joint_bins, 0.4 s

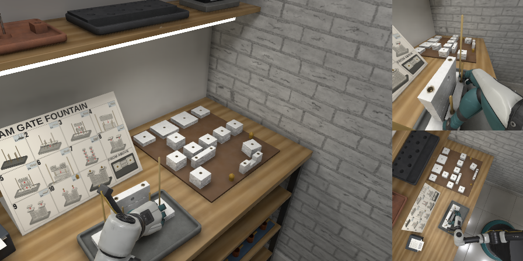R joints 53 -6 53 -55 -94 129, 653 -322 866, 49 -31 -81, -50 -87 3, 96, tips 15 -17 120, 21 111 122, 4 110 124, -12 104 121, -28 102 103. Torso joints 261. Base. Camera 333 190 1575, 26 -79 -56, -94 -35 6

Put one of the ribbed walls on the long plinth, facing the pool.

128 128 126 128 129 129 255 128 128 128 128 128 128 128 128 128 128 128 128 128 127 128 128 128 128 128
